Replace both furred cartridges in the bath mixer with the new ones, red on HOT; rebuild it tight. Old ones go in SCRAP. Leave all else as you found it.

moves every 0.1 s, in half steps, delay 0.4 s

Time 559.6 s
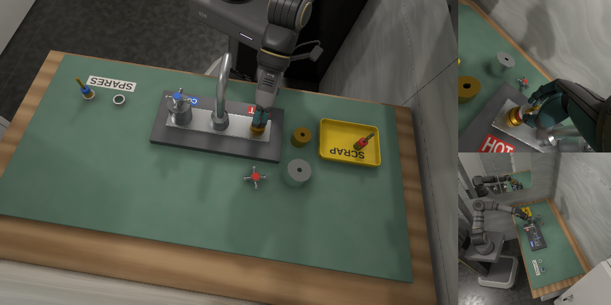C567 R527626325499600496467496406031t513518604i520561605m505562605e565561422

R498462499e500498503
Re499498502
R497490500
hold
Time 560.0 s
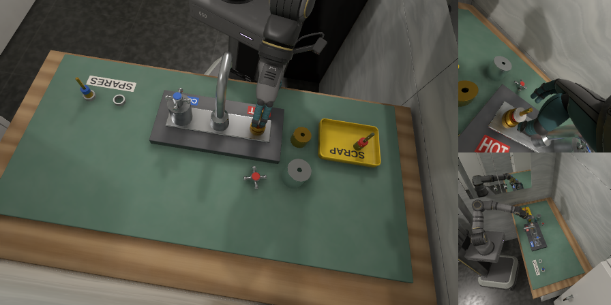C567 R527619326499600496467496406051t513508604i520571605m505571605e565561423

hold
hold
R518500497508496496500
R542506490518492494500
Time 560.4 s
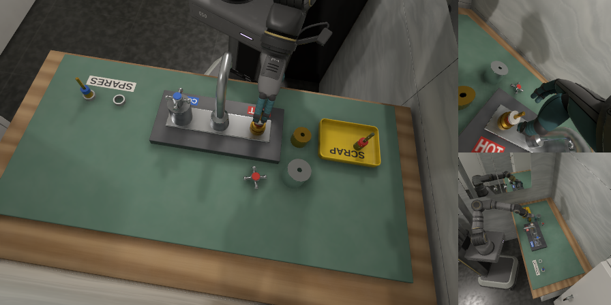C567 R527616326499600496467496406051t513507604i520571605m505571605e565560424

R575524484530486491500
R597546479540482489500
R609568477543480488500
R606580478542480490500
R584574483533484491500
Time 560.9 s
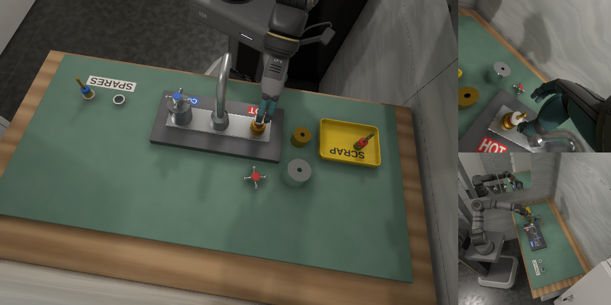C567 R531617325501600502470502405051t513507604i520571605m505571605e564561421

R561558488525488492500
R535534492
R515516497507496498500
hold
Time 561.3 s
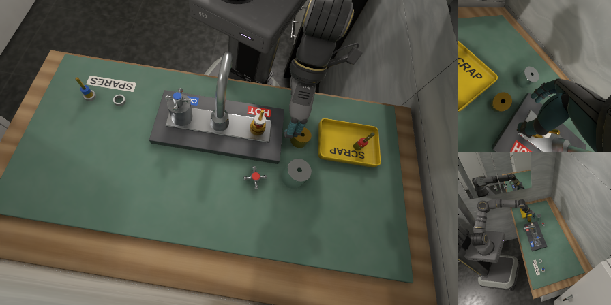C567 R548627322504597525481526405051t513507604i520571605m505571605e562568411

R500500500
hold
hold
R497516500
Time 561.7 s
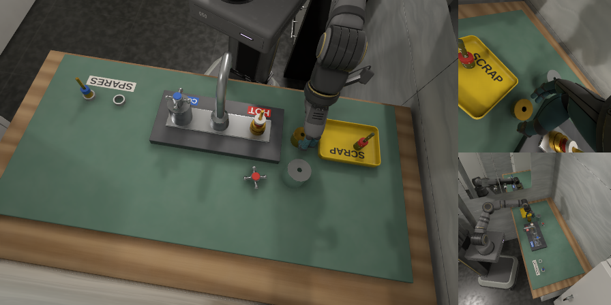C567 R554633321505594534485534407051t513507604i520571605m505571605e561571407

R497532500
R497546500
R497548500
R497542500
R499530502
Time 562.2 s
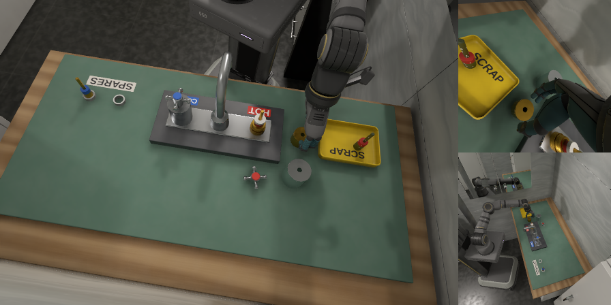C567 R555635321505594534486534407051t513507604i520571605m505571605e562572407

R500516500
hold
hold
R497500500
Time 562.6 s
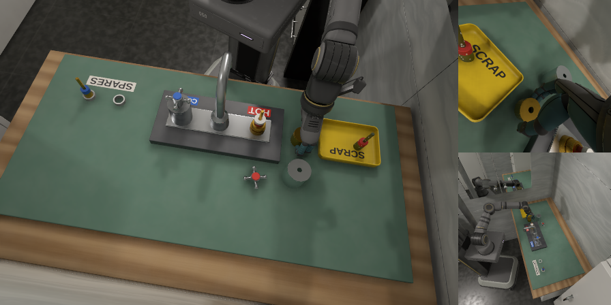C567 R554642321505594534486534407051t513507604i520571605m505571605e562574406

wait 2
R497502500t500507500i500494500m500495500
R496502502t500512500i500488500m500489500
Rt500512500i500488500m500488500
R497500500t500503500i500501500m500500499
Rt501510499i499499500m500499499
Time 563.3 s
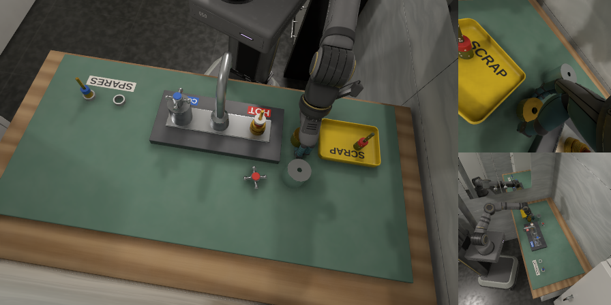C567 R555643321505594534486534407051t513508604i520571605m505571605e562575406

Rt501517497i499496499m500496498
Ri499494499m500494499
R497498500500498500500t501517497i499491499m500491498
R497490500i499491499
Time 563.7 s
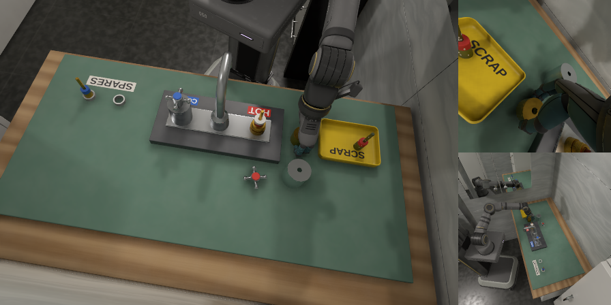C567 R554644321505594534486534407041t512512605i520565606m506566605e562575406

R494478501498492499500e500494503
R486452501498462499500
R475430505498426499500
R465416508497390497500
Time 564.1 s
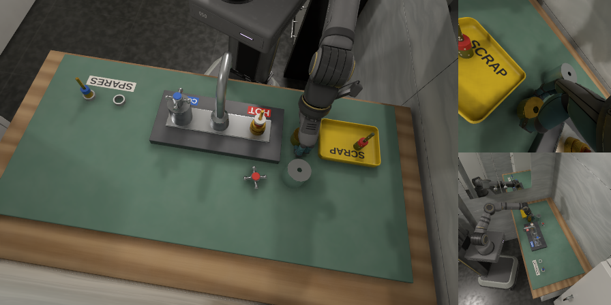C567 R554644321505594534486534407038t513515604i520565605m506566605e562574406

R456414510496366499500
R451416512495352496500
R450420514495348496500
R449426512495346496500
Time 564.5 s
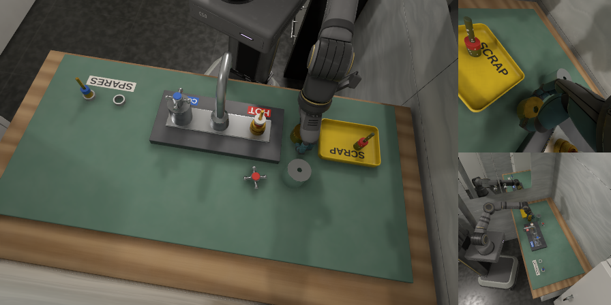C567 R552636322497594534509534406038t513515604i520565605m506566605e559568406

R447436514497346495500
R445448514498346496500
R445460514499346494500
R443474516501346496500
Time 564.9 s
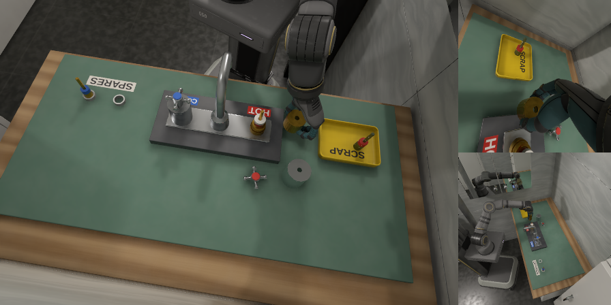C567 R544623323476595520575531442038t513515604i520565605m506566605e547558402

R445488514504350495500
R449500512504364495500
R457508509504388495500
R472508506503426497500
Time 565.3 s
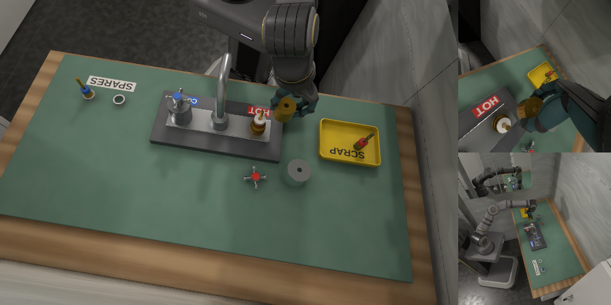C567 R535615324472596494594529519038t513515604i520565605m506566605e536559395

hold
hold
hold
hold
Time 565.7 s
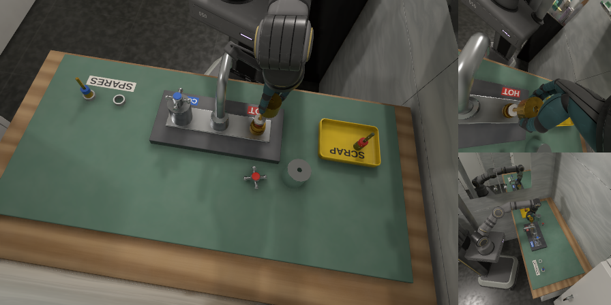C567 R528615326485597479557526578038t513515604i520565605m506566605e532564390

hold
R496502502
R493506502
R493520502
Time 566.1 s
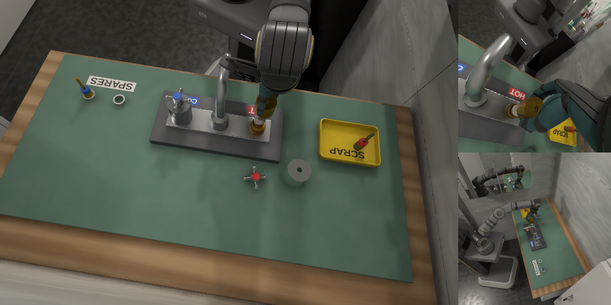C567 R527615326488597478548526584038t513515604i520565605m506566605e532565390

R494534501
R497542500
R499544502
R499538502
R499534502
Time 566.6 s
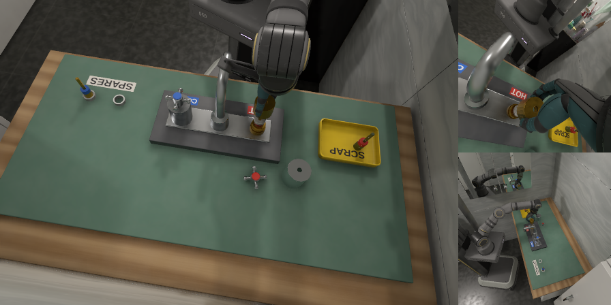C567 R526618326487597478548526584038t513515604i520565605m506566605e533565390

R499534502499500502500
R500536500
R500534500
R500526500
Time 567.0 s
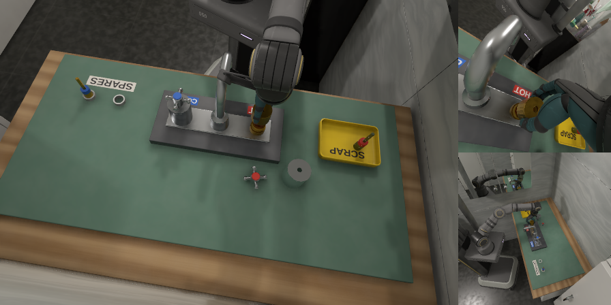C567 R526625326487597478548526584038t513515604i520565605m506566605e534566390

hold
hold
R499500502
hold
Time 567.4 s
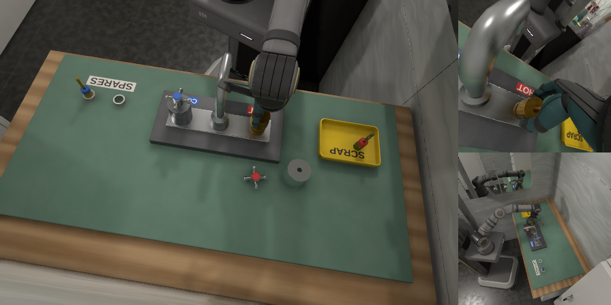C567 R526631326487596477548526584038t513515604i520565605m506566605e535568389

hold
R499500502500534500500t502518496i499490498m499491498
R500500500500572500500t502520496i499489498m499490498
R503500500500610500500t503520495
R503500500501630498500e516476521
R501500498500642497500
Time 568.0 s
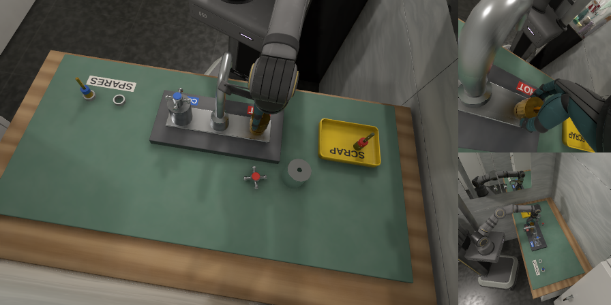C567 R527631326487596477549526583038t512515604i520565605m506566605e535568389

R500500497498646499500
R500498497500648500500
R500500497500648500500
R498500496500648500500
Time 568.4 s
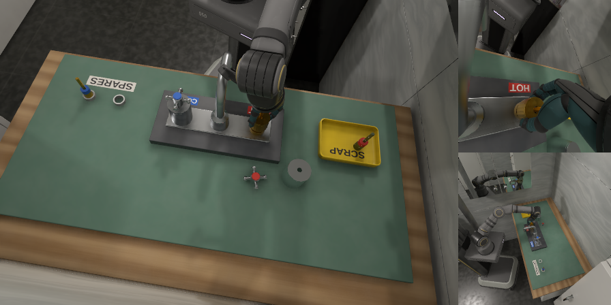C567 R527631326476596489587526542037t512515604i520564605m505565605e537564392

R497500497500648500500
R497500497500648500500
R496500499500650500500
R496500499500650500500
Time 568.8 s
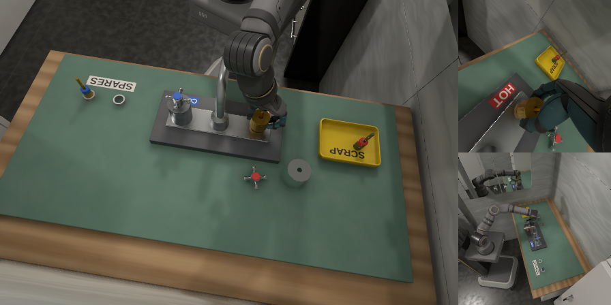C567 R527632326476596510590526464037t512515604i520564605m505565605e544560399

R494500501500648500500
R494500501499648502500
R494500501499648502500
R496500502500648503500e543570504
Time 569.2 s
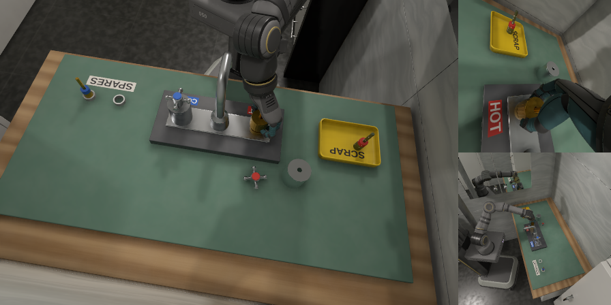C567 R527632326491596525533527409037t512515604i520564605m505566605e553561406

R495500503502648501500e518546491
R496500505502648501500e499530479
R496500505502648501500e482516468
R496500505502648501500e470512458
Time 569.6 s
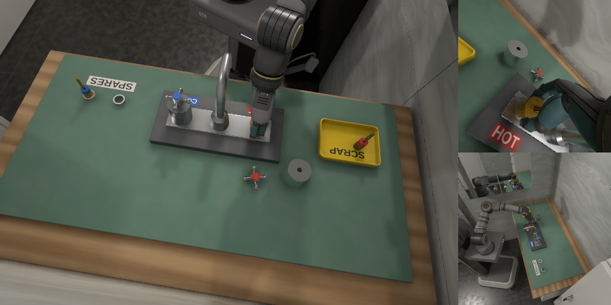C567 R527632326513596523455526415037t513516604i520565605m505566605e563571409

R498500506502650501500e459510449
R498500506502650501500e452512445
R498500506503648500500e440506441
R499500504503636500500e435498447
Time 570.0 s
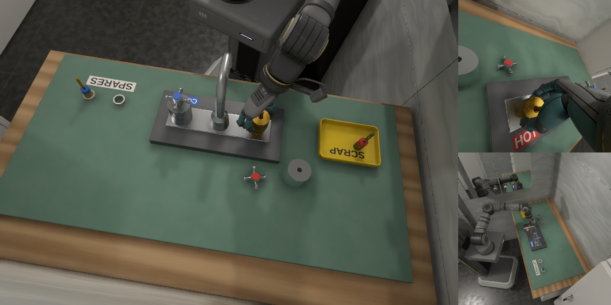C567 R527632325526596506407527476037t513516604i520565605m505566605e562574405

R499500504503620500500
R500500503501582498500
hold
hold
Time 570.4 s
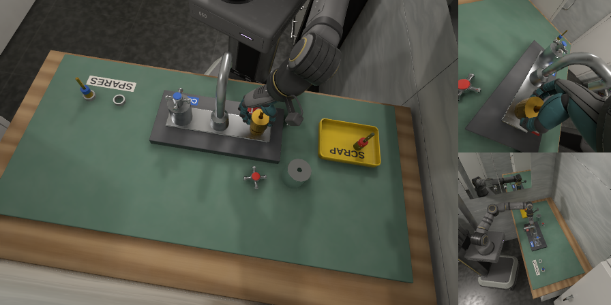C567 R527632325522596485420527553037t513516604i520565605m505566605e553575397

R499500502500504500500
hold
hold
Rt501519496
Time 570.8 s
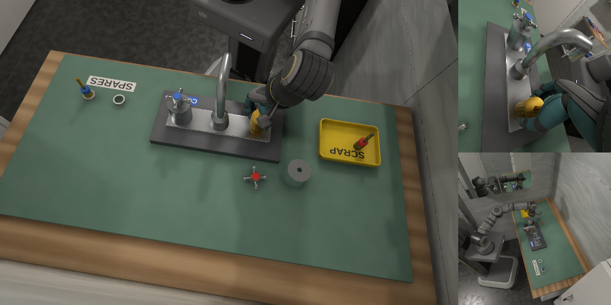C567 R527632325513597478451526583037t513516604i520565605m505566605e548576393

R499500502500498500500t500510499i499494499m500495499
R499500504500492500500t500501500i500501500m500500501
R499500504498470499500t500499500m500501500e513484516
R499500502498438499500t500499500i500502500m500502500
R497498500500402497500t499499500i500502500m500503500
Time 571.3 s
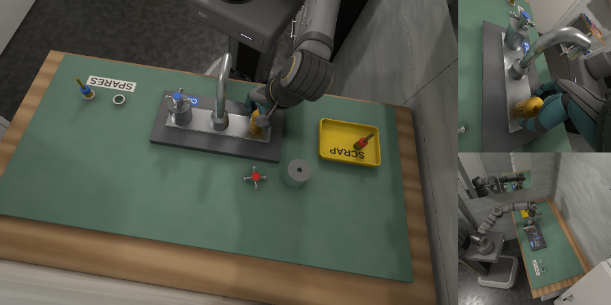C567 R526632326513597478451526583037t513515604i520565605m505566605e548576393

R494498498498376499500t499499500i500503500m500503500
R495496496498358499500t499495500i500505500m500504500
R497498495498350499500
R498498496500348500500i500502500e501432550
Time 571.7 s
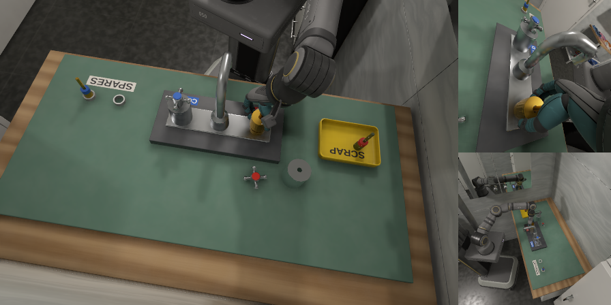C567 R527632326519596482430527566043t514512605i520567605m505568606e551573396

R498498496501348498500
R498498496501348498500
R501498496501346498500
R504498495498346499500
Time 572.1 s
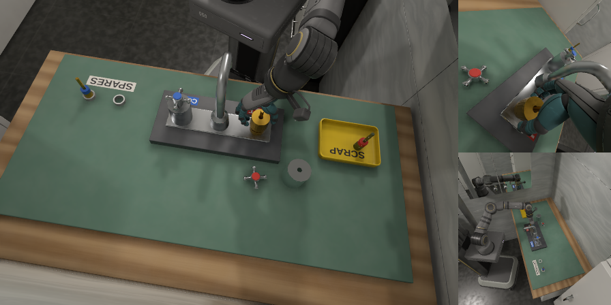C567 R527632326528596501404528495051t513508605i520571605m505571606e555565405

R504498495500346500500e433450500
R504496498500348500500e451476491
R504498498500348500500e475500480
R503496500500346500500e486516470
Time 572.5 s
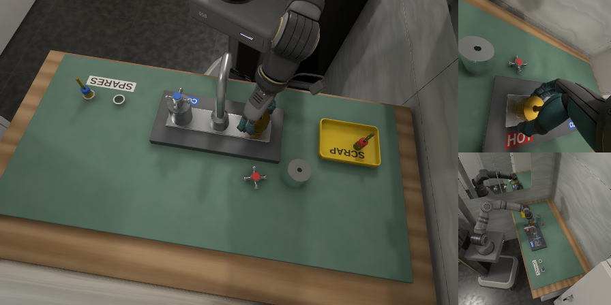C567 R527632326518595524442530424051t513507605i520571605m505571606e547553408

R503498500500346500500e491526464
R503498503500346500500e490534458
R502498504502346501500e491540457
R502498507502346501500e491542457
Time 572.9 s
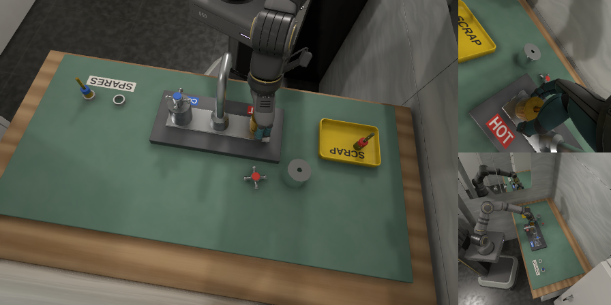C567 R527631326494595530519531407052t513507605i520571605m505571606e541550406

R499498507502346501500e493546458
R499500507500346500500
R498500509499346502500e498542467
R497498507499346502500e503540474
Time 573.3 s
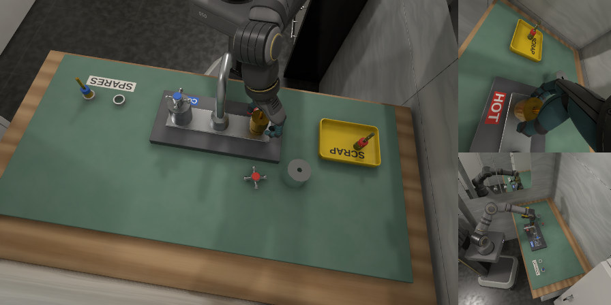C567 R527631326472595515583532454052t513507605i520571605m505571606e540556399

R495498506499348502500
R495498506499364502500
R493498505500390500500
R496498505500416500500
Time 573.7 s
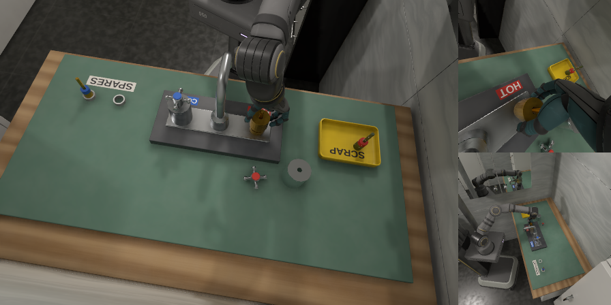C567 R527631326469594488588533534052t513507605i520571605m505571606e539563394

R495500503500432500500e479482501
R496500502499452502500e471472504
R497498500
hold
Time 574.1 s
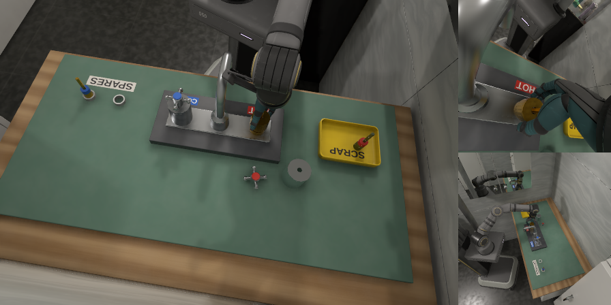C567 R527631326484594471547534582052t513507605i520571605m505571606e539565393

hold
hold
hold
R498498499500502500500t500505500i500496500m501495500
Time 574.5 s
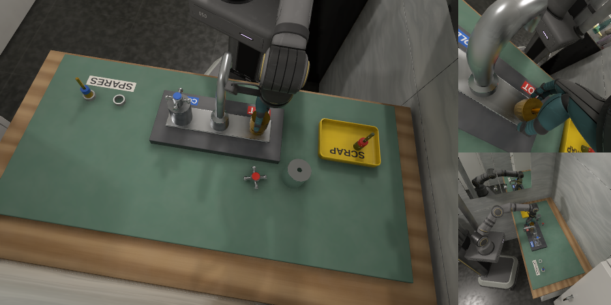C567 R527631326489594467529534589052t513507605i520571605m505571606e536562393

R498498499500506500500t500510500i500490500m501490500
R498498499500508500500t500512500i500488500m500488500
R498500499501514498500t500504500i500499500m500499499e507510498
R498500499500542500500t501512498i499497499m499497498e514514499
R501500498500576500500t502520496i499494499m500493497
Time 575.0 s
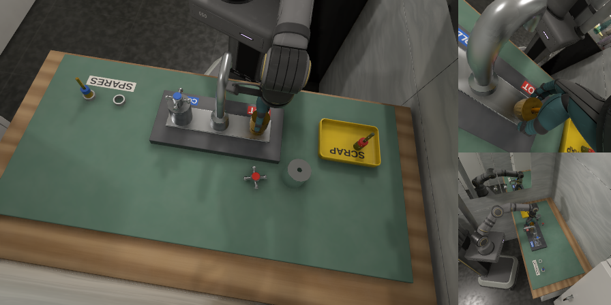C567 R527631326489594467530534589044t513511605i520567605m506567606e536562393

R504500498500612500500t503519496i499492499m500491498
R504500495498634499500t503521495i499489498m500489497
R504500495498646499500
R502500494500652500500
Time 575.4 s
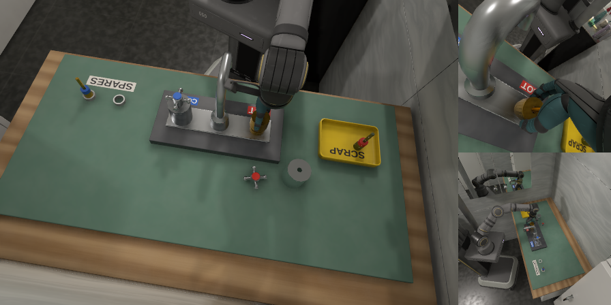C567 R527631326483594470546534582040t512514604i520566605m505566605e537564393

R501498493500654500500
R498498493500654500500
R497498495499654502500
R497498495499652502500
